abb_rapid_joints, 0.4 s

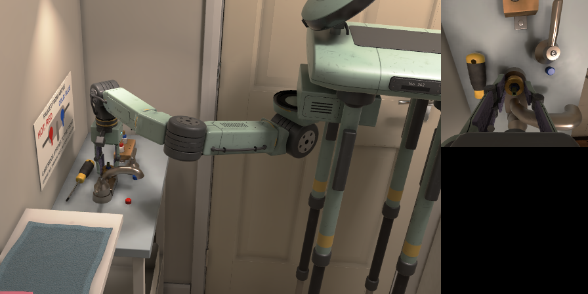R joints -45 102 93 93 78 86 -138, 768 -17 49, 0 0 -100, -100 -1 0, 35. Torso joints 617. Camera 331 1394 954, 6 -87 -49, -99 -10 6
MoveAbsJ [-45.3,102.0,92.8,93.5,78.2,86.4,-138.1], vmax, fine, tool0;
g_MoveTo 35.0;
Set_torso [617.4];

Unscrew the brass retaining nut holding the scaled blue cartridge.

MoveAbsJ [-45.2,103.2,93.8,93.5,77.1,85.5,-154.5], vmax, fine, tool0;
g_MoveTo 50.0;
